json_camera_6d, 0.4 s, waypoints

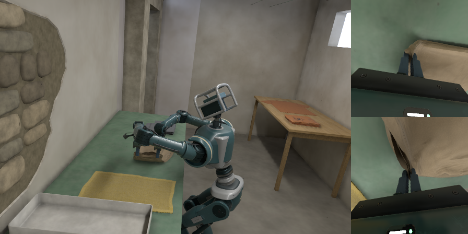R -119 261 1737, -9 91 41, 7 -41 91, 7. L -255 248 1733, -9 91 41, 6 -41 91, 7. Base. Camera 866, 10 -95 -31
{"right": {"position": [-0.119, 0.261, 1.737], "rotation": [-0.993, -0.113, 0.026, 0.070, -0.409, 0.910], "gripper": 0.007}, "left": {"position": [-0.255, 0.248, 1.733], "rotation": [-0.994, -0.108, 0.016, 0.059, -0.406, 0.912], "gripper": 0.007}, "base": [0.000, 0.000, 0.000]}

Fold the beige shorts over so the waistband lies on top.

{"right": {"position": [-0.115, 0.222, 1.753], "rotation": [-0.993, -0.112, 0.025, 0.064, -0.357, 0.932], "gripper": 0.004}, "left": {"position": [-0.251, 0.209, 1.750], "rotation": [-0.994, -0.110, 0.017, 0.055, -0.357, 0.933], "gripper": 0.007}, "base": [0.000, 0.000, 0.000]}
